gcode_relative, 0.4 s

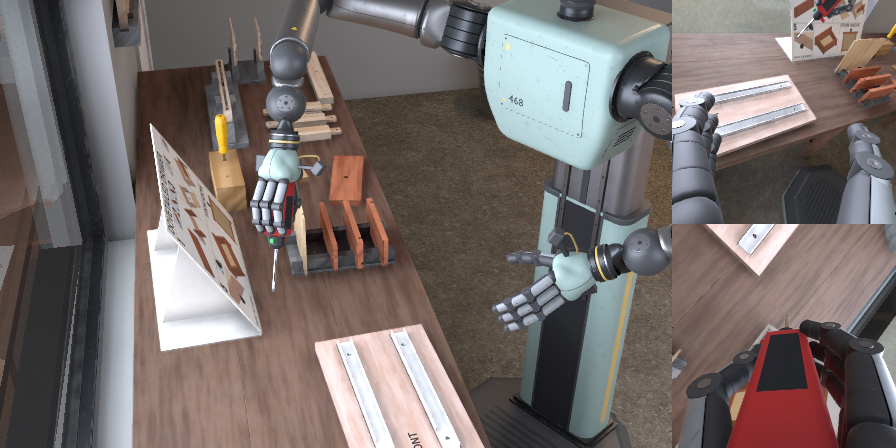R 578 -255 237, 36 29 -88, 85 27 44, 36, tips 0 -25 144, 23 24 147, 0 29 146, -23 28 147. L 418 185 250, 46 -75 -48, -81 -57 12, 126, tips 0 76 145, 23 -74 147, 0 -74 147, -23 -74 147. Base. Camera 1460 939 1204, -55 -64 -55, -75 66 -2

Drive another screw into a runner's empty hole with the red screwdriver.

T1 G91 G1 X-15.5 Y-28.4 Z8.8 A0.5 B-3.5 C-2.8 S21.1
T2 G91 G1 X0.7 Y1.3 Z-0.5
